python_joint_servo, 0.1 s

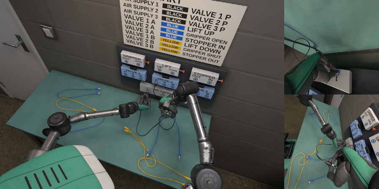R joints 124 45 -83 76 115 -100 -20, 524 -209 292, -25 -21 -95, 45 84 -30, 1, tips 17 35 106, 19 57 107, 6 45 63, -10 43 56, -22 42 51. L joints 90 20 -83 84 32 -48 -82, 718 -33 123, 100 -1 0, 1 58 81, 0, tips 15 -41 124, 24 -54 126, 6 -48 124, -10 -43 56, -22 -42 51. Torso joints 181. Base. Camera 39 -258 1104, 56 20 -80, 33 -94 -1
right.servo_j([2.163, 0.779, -1.451, 1.320, 1.998, -1.744, -0.346])
right.gripper.move(0.001)
right.move_thumb(0.017, 0.035, 0.106)
right.move_index(0.019, 0.057, 0.107)
right.move_middle(0.006, 0.045, 0.063)
right.move_ring(-0.010, 0.043, 0.056)
right.move_little(-0.022, 0.042, 0.051)
left.servo_j([1.563, 0.354, -1.445, 1.460, 0.558, -0.834, -1.427])
left.gripper.move(0.000)
left.move_thumb(0.015, -0.041, 0.124)
left.move_index(0.024, -0.054, 0.126)
left.move_middle(0.006, -0.048, 0.124)
left.move_ring(-0.010, -0.043, 0.056)
left.move_little(-0.022, -0.042, 0.051)
torso.move(0.181)
base.move(0.000, 0.000, 0.000)

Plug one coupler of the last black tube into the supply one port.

right.gripper.move(0.000)
right.move_thumb(0.019, 0.043, 0.102)
right.move_index(0.020, 0.050, 0.104)
right.move_ring(-0.011, 0.043, 0.055)
right.move_little(-0.021, 0.041, 0.052)
left.servo_j([1.561, 0.361, -1.445, 1.472, 0.549, -0.840, -1.421])
left.move_thumb(0.017, -0.054, 0.119)
left.move_index(0.022, -0.046, 0.123)
left.move_middle(0.006, -0.044, 0.122)
left.move_ring(-0.010, -0.043, 0.055)
left.move_little(-0.021, -0.042, 0.051)
